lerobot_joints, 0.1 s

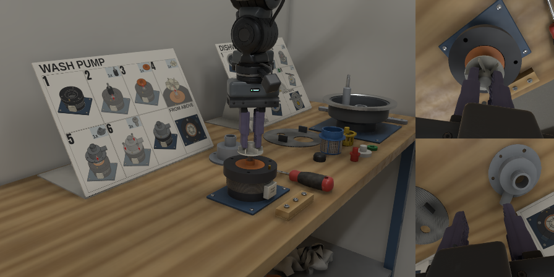R joints 104 21 -126 82 -61 17 -6, 562 -172 151, 0 0 -100, 39 92 0, 46. L joints 94 14 -111 101 -69 0 130, 422 39 121, 0 0 -100, -72 -69 0, 16. Torso joints 585. Base. Camera -4 689 374, 61 -73 -31, -77 -64 0
{"right_j1.pos": 103.9, "right_j2.pos": 20.9, "right_j3.pos": -126.2, "right_j4.pos": 81.8, "right_j5.pos": -60.8, "right_j6.pos": 17.0, "right_j7.pos": -6.0, "right_grip.pos": 49, "left_j1.pos": 93.5, "left_j2.pos": 14.2, "left_j3.pos": -111.2, "left_j4.pos": 101.3, "left_j5.pos": -69.5, "left_j6.pos": -0.5, "left_j7.pos": 130.3, "left_grip.pos": 17, "t1.pos": 584.9, "forward.pos": 0.0, "left.pos": 0.0, "turn_left.pos": 0.0}

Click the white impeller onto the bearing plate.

{"right_j1.pos": 103.9, "right_j2.pos": 20.9, "right_j3.pos": -126.2, "right_j4.pos": 81.8, "right_j5.pos": -60.8, "right_j6.pos": 17.0, "right_j7.pos": -6.0, "right_grip.pos": 49, "left_j1.pos": 93.2, "left_j2.pos": 14.1, "left_j3.pos": -111.3, "left_j4.pos": 101.0, "left_j5.pos": -69.3, "left_j6.pos": -0.8, "left_j7.pos": 130.1, "left_grip.pos": 0, "t1.pos": 584.9, "forward.pos": -0.1, "left.pos": 0.3, "turn_left.pos": 0.0}
